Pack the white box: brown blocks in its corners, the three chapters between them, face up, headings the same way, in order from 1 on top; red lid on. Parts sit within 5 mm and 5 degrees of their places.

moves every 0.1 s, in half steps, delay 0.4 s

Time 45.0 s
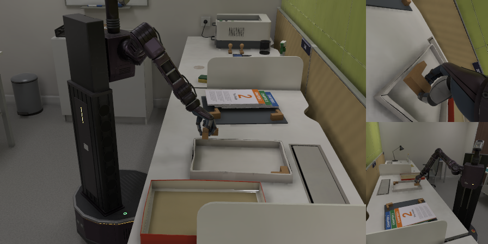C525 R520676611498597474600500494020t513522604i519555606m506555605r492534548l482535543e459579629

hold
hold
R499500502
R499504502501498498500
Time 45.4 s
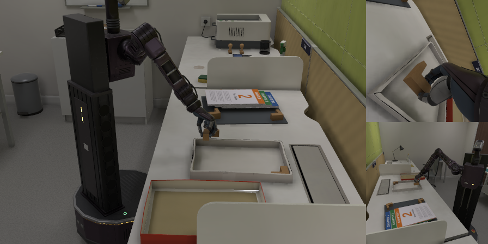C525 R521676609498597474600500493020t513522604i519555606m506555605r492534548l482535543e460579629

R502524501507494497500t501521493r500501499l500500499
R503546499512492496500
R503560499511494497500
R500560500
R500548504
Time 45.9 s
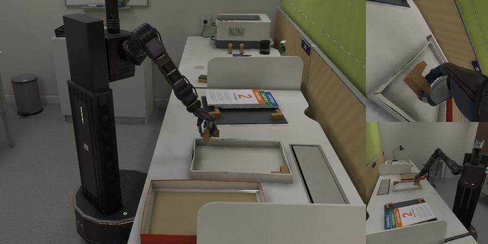C525 R521676609498597474600500493020t513522604i519555606m506555605r492534548l482535543e459580629

R500532504
R501516503
hold
hold
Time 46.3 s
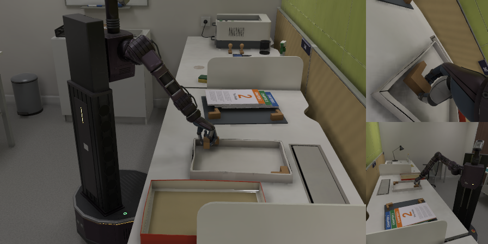C525 R521687608501598480600498496020t512522604i519555606m506555605r492535547l482535543e457591624

R493496503509500512500t502516495i500491497m499492497r500501500
R491492504519502523500t501506499i500497499m500497499
R494490506521502530500t500499500i500501500m500501500r500499500
R503490507521502530500t500497500i499503500m500503500r500499500
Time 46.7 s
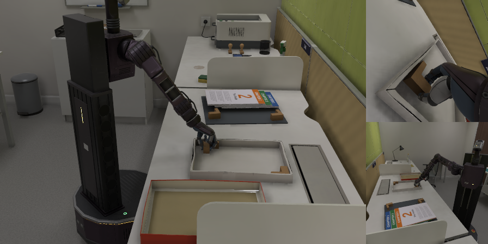C525 R521691609501598480600498496020t512522604i519555606m506555605r492535547l482535543e458595623

R506492506523502531500t500496500i499505500m500505500
R507492507524502529500t500489500i500512500m500512500r500500503l500500502e566502530
R508494505524502529500t500492500i500510500m500509500r500499503l500499503e556516523
R508496505523502531500i501506500r500499506l501498505e550530517
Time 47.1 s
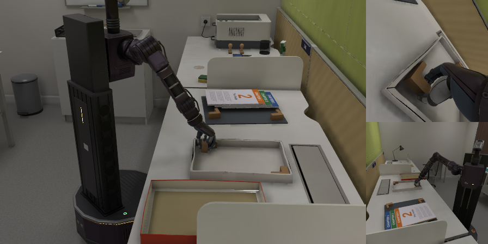C525 R520690609488599490599511496023t512521605i520556605m506556605r492536547l482535543e465590626

R508498505523502531500l500499503e549540516
R506498506521502530500r500500502
R486498508514502518500r500500502l500500501
R466498509r500500502l501500503
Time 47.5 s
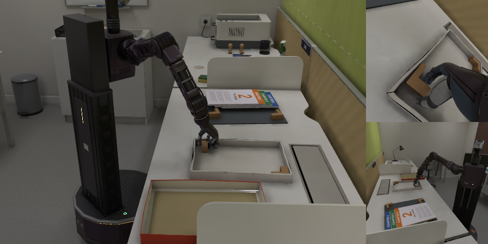C525 R521689611469595506595532498042t512512605i519567606m506566605r492535549l482534544e479589633

R451498510
R453498508
R471498513
R491498518
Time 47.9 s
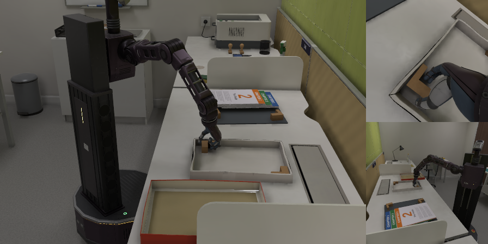C525 R521688612451585519587549503044t512511604i520568606m506567605r492534553l482533547e486595635

hold
hold
hold
R505478496t500497500i500503500m500503500
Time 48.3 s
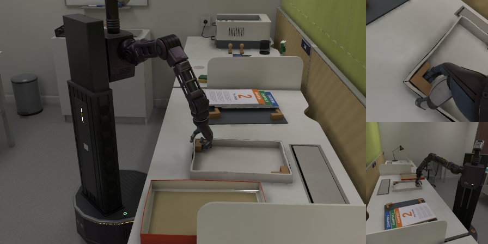C525 R512688613452585519587549503045t512511604i520568606m506568605r492534555l482533550e482590634

R510452492
R511430490i500502500
R506418494
R505414496
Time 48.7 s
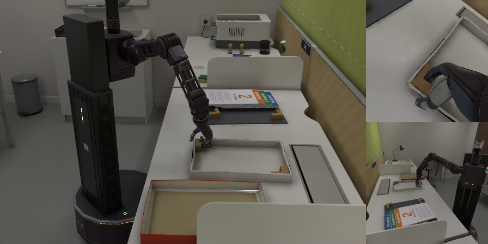C525 R512688615452585519587549503045t512511604i520568606m506568605r492534555l482533550e482589635

R504418498
R503446499
R500476500499500502500
hold
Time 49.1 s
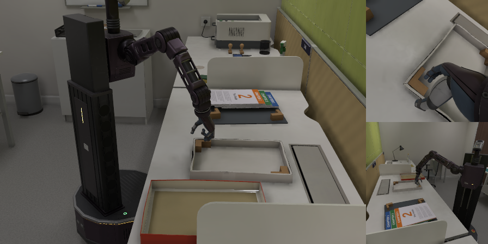C525 R514676613452585519587549503050t512508604i520571606m506570605r492534555l482533550e481583637

hold
hold
hold
hold
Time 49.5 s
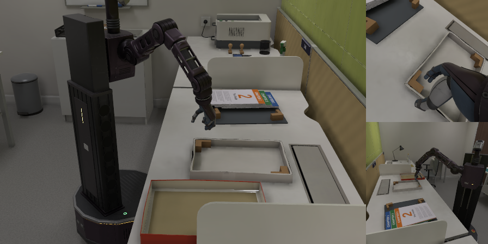C525 R515665612451585519587549503050t512508604i520571606m506570605r492534555l482533550e479576639

R501500503
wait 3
R500494504e494500494
R500482504e494486494
R501464503e498470496
R499450502e502456501
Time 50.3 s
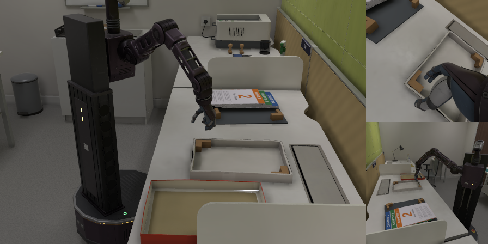C525 R515665612451585519587549503050t512508604i520571606m506570605r492534555l482533550e480576640

R499442502e502452501
R501446503e500454500
R501454503e501460498
R500468504e503468495
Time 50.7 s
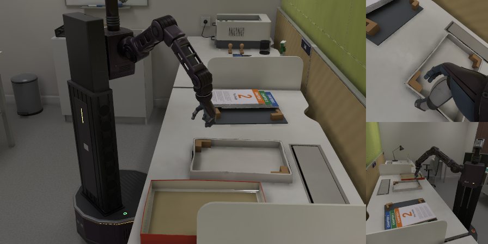C525 R515661612451585519587549503050t512508604i520571606m506570605r492534555l482533550e479573639

R498482503e505480496
hold
hold
hold
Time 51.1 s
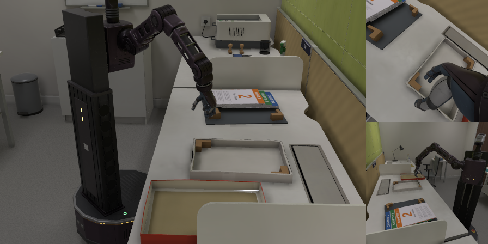C525 R515651612451585519587549503050t512508604i520571606m506570605r492534555l482533550e478563639

hold
R501498503
R502498504
R511502509500496496500
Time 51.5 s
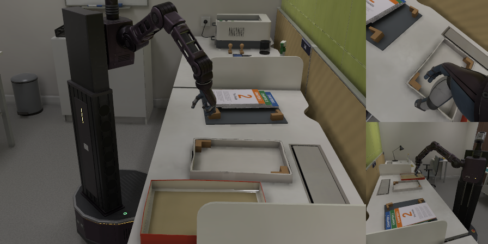C525 R515650612451585519587549503050t512508604i520571606m506570605r492534555l482533550e479560639

R528504520499488490500e509506501
R550508533497480482500e516508505
R569512548497472475500e522508509
R588516564497466467500e528512512
R601516579495460462500e532514513
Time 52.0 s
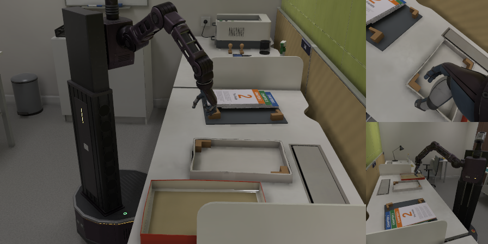C525 R516650613452586518588548504050t512508604i520571606m506570605r492534555l482533550e479560639

R609516594491456457500e533516516
R614514608488454455500e534518517
R612514619486456454500e536522518
R606510629486458454500e538524519
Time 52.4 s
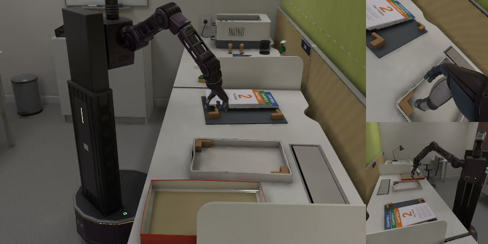C525 R531653622466594508592532522050t512508604i520571606m506570605r492534555l482533550e483561641

R594510634483462456500e536528518
R581506635480466460500e534530517
R566506633477468465500e533534516
R547504626475470473500e529534513
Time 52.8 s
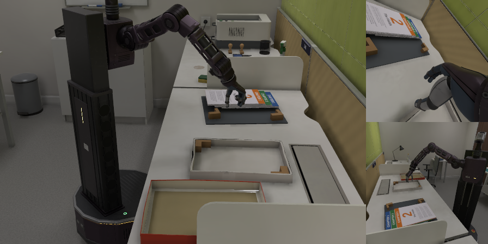C525 R554656643495600494587508548050t512508604i520571606m506570605r492534555l482533550e490564645

R526504617472472480500e526536511
R509502607472474488500e522534509
R495500596473474495500e519534507
R482498585474474500500e518530509
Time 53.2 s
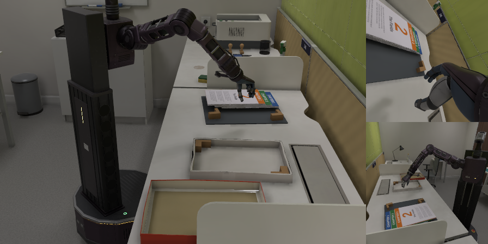C525 R571658669522596482574495567050t512508604i520571606m506570605r492534555l482533550e497569649

R472496572474474505500e515528507
R466494562477472507500e510522504
R466494552480472509500e508522503
R466492543482474510500e506518501
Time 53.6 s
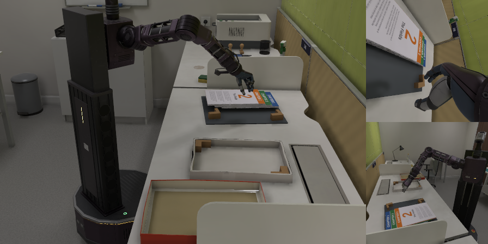C525 R573658688533589469561505579050t512508604i520571606m506570605r492534555l482533550e502576651

R468492532485478509500e504516500
R474492524488482509500e503512499
R481494516491488506500e501510498
R489496510495492504500
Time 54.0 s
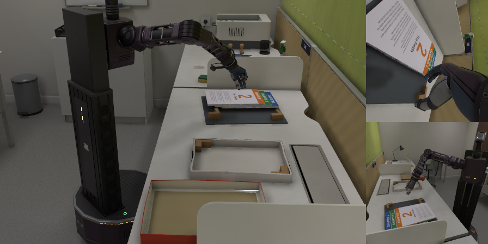C525 R567657700535585461545521587050t512508604i520571606m506570605r492534555l482533550e504580652

hold
hold
R497500501
hold
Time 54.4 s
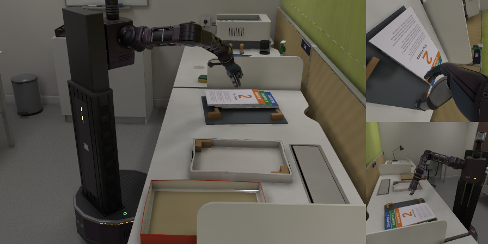C525 R562656704535584458533530589050t512508604i520571606m506570605r492534555l482533550e505583653

hold
hold
hold
R497498501
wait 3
R484506492505492496500
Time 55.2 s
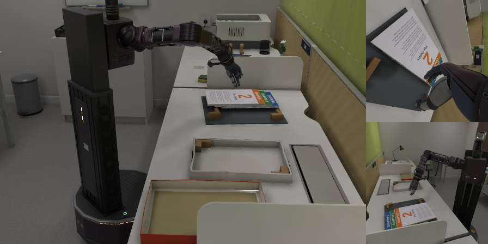C525 R562656704535584459532531590050t512508604i520571606m506570605r492534555l482533550e505583653

R468514487509486494500e461602431
R456522487511480490500
R456522487511480490500
R446528485514474490500e403676459
R430538473517466487500e379642463
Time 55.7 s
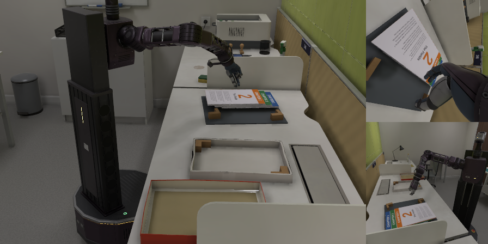C525 R561656704536584460531530590050t512508604i520571606m506570605r492534555l482533550e504584651

R416546464521460482500
R411548461522458480500
R421548465521460482500
R439544474517468484500
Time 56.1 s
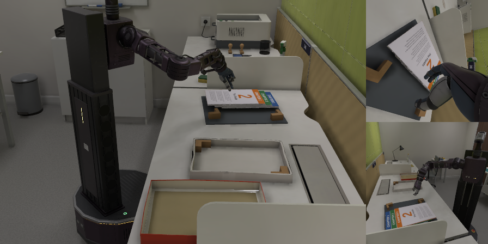C525 R553660701547584473519520596050t512508604i520571606m506570605r492534555l482533550e490618638

R465542485511478490500
R484542495505488496500
R497534501501494498500
R501524503
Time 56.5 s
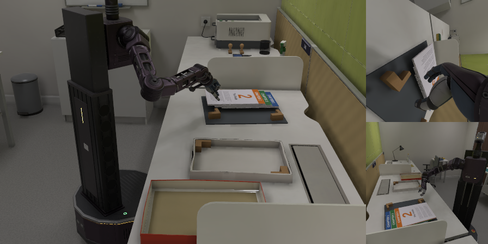C525 R536669695560580501493505600050t512508604i520571606m506570605r492534555l482533550e462634631

R499514502
hold
hold
hold
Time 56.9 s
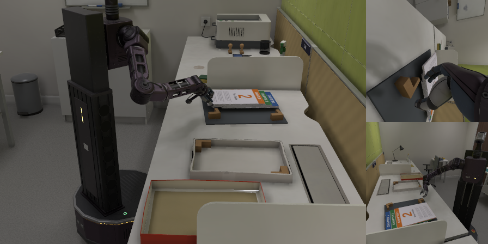C525 R532677693563576511483500598050t512508604i520571606m506570605r492534555l482533550e455637631

hold
hold
R501500503
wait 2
R501504503t500502500i500499500m500499500
R505524503t500505500i500495500m500495500
R510546504500498500500t500505500
R511552505t500505500i500495500m500495500
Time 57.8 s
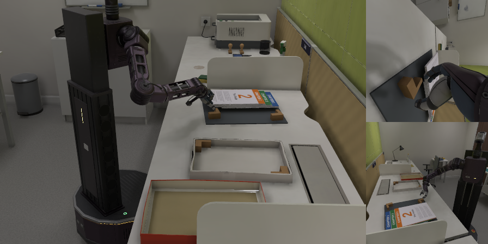C525 R532679693564576511482500598050t512508604i520571606m506570605r492534555l482533550e455637631

R507542504t500504500i500495500m500495500
R505528503t500504500i500494500m500495500
R502518504t500504500i500494500m500495500
R501510503t500504500i500494500m500495500
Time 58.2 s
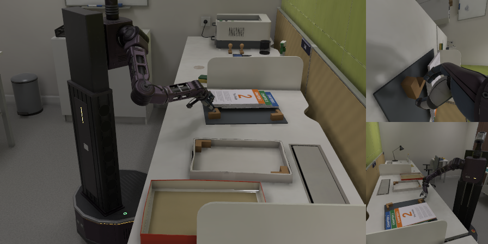C525 R533684693564576512482500598043t512511604i520567606m506567605r492534555l482533550e455639633

R501506503t500504500i500494500m500495500
Rt500504500i500494500m500495500
Rt500504500i500494500m500495500
Rt501500500i500499499m500495500
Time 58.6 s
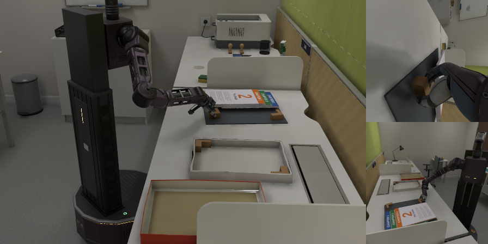C525 R534690693563576512481500598031t512516604i520560606m506561605r492534555l482533550e456642635

R499494502t501506499i499496499m500498499
R499466502t501516496i499493498m499496498r499500498l500500498
R498434499t502524492i498489496m499493496
R497422489500504500500t502524493i498488496m499491496r500500497l500500498
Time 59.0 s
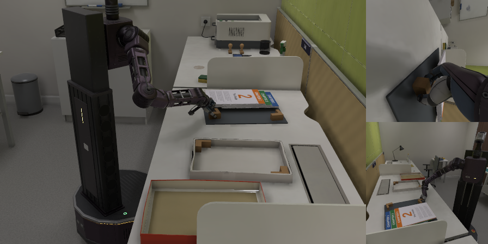C525 R535691694563576512481500598023t512519605i520554606m506555605r492534555l482533550e456643635

R495432474500508500500t503523493i498486496m500489496l500500498
R492460445500514500500r500500498
R490482418500520500500r500500498l501500498e439504495
R486496402500526500500i498487495r500500498e428518507
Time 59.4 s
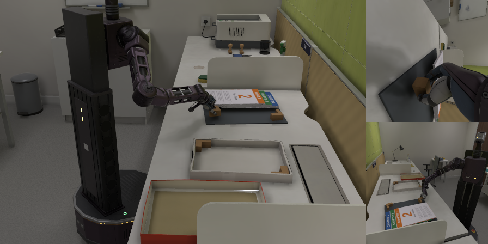C525 R534685693563576512482500598021t512521604i520554606m505555605r491534554l482533549e457640633

R486500397500528500500e429528515
R484502396500530500500r500500498l500500498e436528519
R484504396500534500500e444518515
R486502394497538501500e452516517
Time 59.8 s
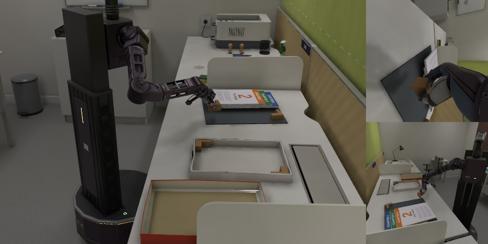C525 R533676683564576507490500600020t512521604i520553606m506554605r492534551l482533547e450636630

R485502392497542501500e459520521
R485502392500546500500
R486502390500548500500r500501499l500501499
R488500394498548499500
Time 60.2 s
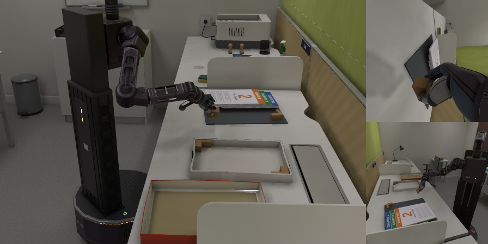C525 R530676662564576494511499599020t512521604i520553606m506554605r492533549l482533544e436641633

R489500397497548501500
R488500394499550502500
R489500389500552500500r499501499l500501499
R487500388498556499500
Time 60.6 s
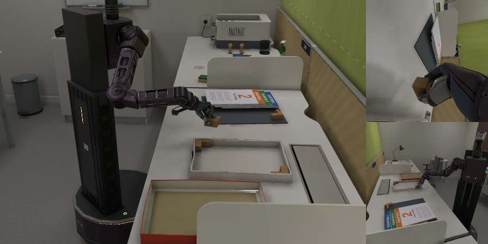C525 R527676639559577475540499592020t512521604i520553606m506554605r492534548l482534544e428643636

R488500394498556499500
R490500395497560501500
R492500396497562501500e534520507
R494500400498562499500e544524509
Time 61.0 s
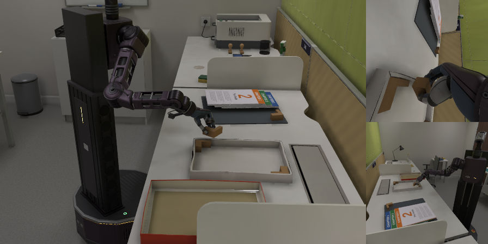C525 R524676616547577457568499573020t512521604i520553606m506554605r492535547l482535543e426643636

R493500401500562500500e554522508
R493500409500560500500e557510503
R493498416499556502500e558502498
R497498444497538501500e543498496
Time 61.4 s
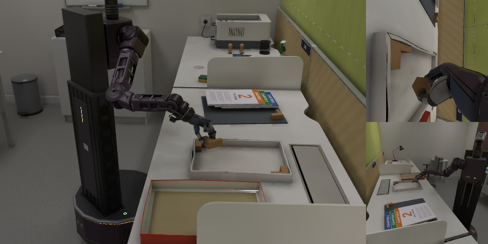C525 R521677594527577442591500541020t512521604i520553606m506554605r491535547l482535542e429645637

R499496471497522501500
R503496492
hold
hold
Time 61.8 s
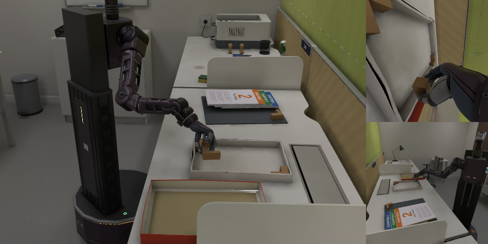C525 R519677575502577437600500502020t512521604i520553606m506554605r491535547l482535542e439647637

hold
R502524501499504497500
R506548499500508493500
R504562500
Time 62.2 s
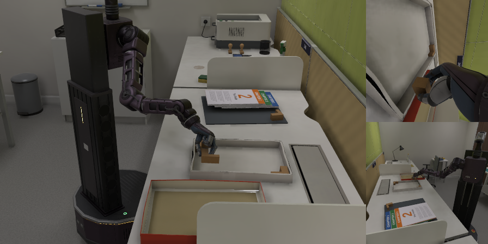C525 R518677571495577436600500493020t512521604i520553606m506554605r491535547l482535542e443647637

R503558502
R501546503
R501530503
R501514503
